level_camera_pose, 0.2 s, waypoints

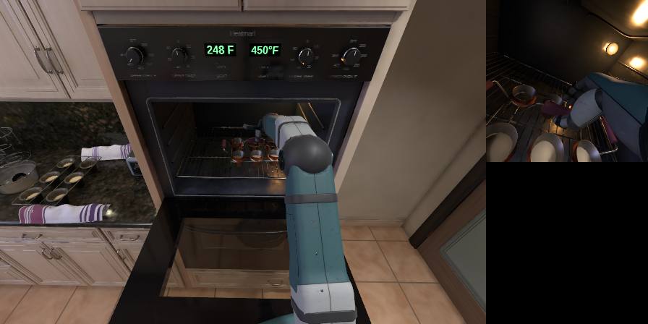R 67 515 833, -23 93 28, 23 -23 95, 34, tips 16 23 124, 21 72 125, 4 71 125. Base. Head -15 38. Camera 945, 0 62 78, 100 0 0
R517629458477593528523477595034t500500500i500500500m500500500 B500500500 E500500

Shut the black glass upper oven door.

R517624452476589538524467592034t500499500
